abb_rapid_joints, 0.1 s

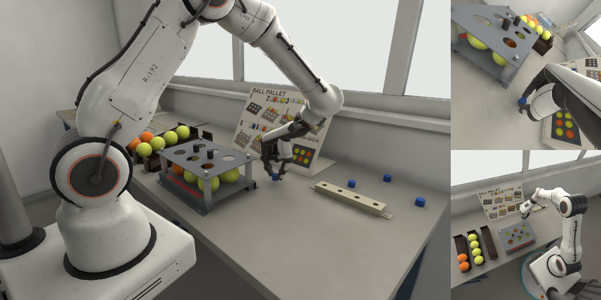R joints 19 34 95 18 77 -146, 597 -48 39, 0 0 -100, 11 99 0, 4, tips 22 48 176, 22 85 177, 9 62 98, -14 57 87, -30 57 78. Torso joints 474. Base. Camera -85 -450 436, 69 63 -37, 66 -75 -4
MoveAbsJ [18.7,34.4,95.5,18.4,77.4,-146.4], vmax, fine, tool0;
g_MoveTo 4.3;
Set_thumb [21.7,48.2,175.8];
Set_index [22.1,85.5,177.3];
Set_middle [9.2,62.1,98.1];
Set_ring [-13.7,57.1,87.1];
Set_little [-29.7,56.8,78.1];
Set_torso [473.8];
Set_base [0.0,0.0,0.0];

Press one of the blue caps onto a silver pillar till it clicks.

MoveAbsJ [18.6,31.0,95.9,16.5,80.3,-145.2], vmax, fine, tool0;
g_MoveTo 0.0;
Set_thumb [22.7,64.6,171.0];
Set_index [24.3,70.1,172.5];
Set_middle [9.2,62.1,94.1];
Set_ring [-13.7,58.1,83.1];
Set_little [-29.7,57.8,75.1];
